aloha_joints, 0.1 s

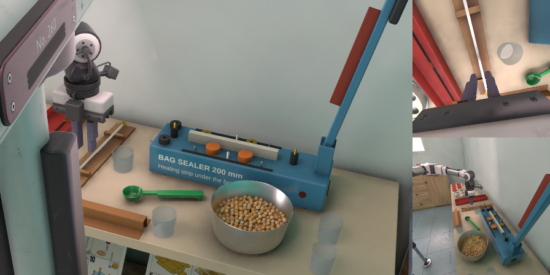R joints -48 86 95 111 -85 -87 -46, 700 -59 61, 0 0 -100, -28 -96 0, 20. Torso joints 612. Base. Camera -300 -310 710, 85 0 -52, 4 -100 7
[-0.842, 1.503, 1.651, 1.934, -1.481, -1.522, -0.811, 0.18, 0.612, 0.000, 0.000, 0.000]

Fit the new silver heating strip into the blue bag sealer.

[-0.766, 1.502, 1.661, 1.808, -1.484, -1.502, -0.753, 0.18, 0.612, 0.000, 0.000, 0.000]
